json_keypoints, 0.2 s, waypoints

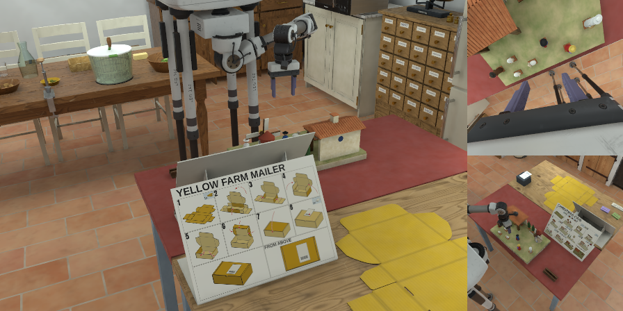R 541 104 229, 1 -1 -100, -20 -98 1, 65. Base. Camera 2067 -667 847, -84 30 -46, 37 93 -5
{"arm": {"points": [539.5, 105.5, 349.1, 548.9, 146.0, 228.7, 532.1, 62.8, 229.4]}, "base": [0.0, 0.0, 0.000]}

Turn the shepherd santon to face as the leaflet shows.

{"arm": {"points": [549.1, 151.6, 349.9, 565.2, 177.3, 229.8, 534.6, 124.8, 229.9]}, "base": [0.1, 0.1, 0.000]}
